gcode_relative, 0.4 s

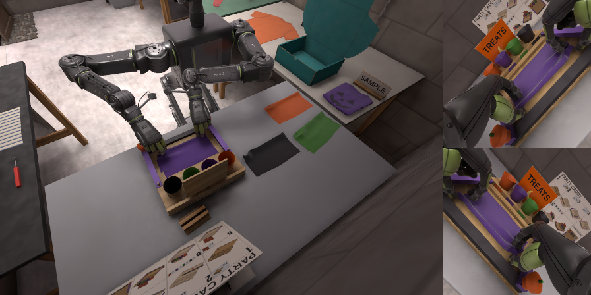R 368 -387 48, 15 -1 -99, 96 25 14, 20, tips 15 29 125, 23 64 126, 7 64 126, -10 41 66, -22 39 59. L 371 -206 47, 14 0 -99, -95 29 -13, 20, tips 15 -29 125, 23 -64 126, 6 -64 125, -10 -40 66, -22 -39 60. Base. Camera 874 -416 725, -47 30 -83, 53 85 1

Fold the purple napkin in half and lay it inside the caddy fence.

T1 G91 G1 X-13.3 Y0.4 Z2.9 A0.0 B0.0 C0.0 S20.4
T2 G91 G1 X-13.0 Y-0.2 Z2.2 A0.0 B0.0 C0.0 S20.6
